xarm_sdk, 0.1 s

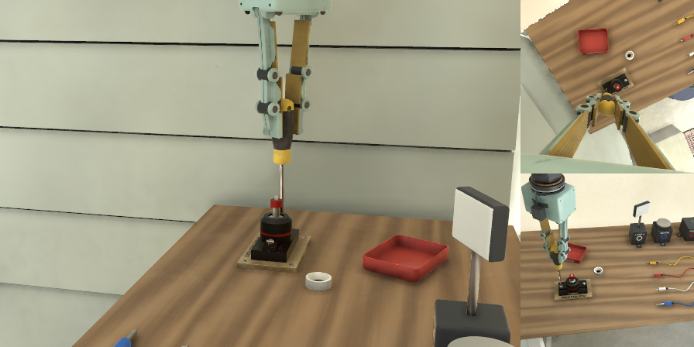R 774 -428 1054, 1 1 -100, -81 59 0, 30. Camera -237 -620 1234, 94 21 -25, 22 -98 0
arm.set_servo_cartesian([774.0, -427.6, 1054.4, 180.0, 0.7, -125.9])
arm.set_gripper_position(146)

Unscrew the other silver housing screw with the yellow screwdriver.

arm.set_servo_cartesian([773.8, -427.4, 1053.4, 179.9, 0.0, -105.9])
arm.set_gripper_position(102)
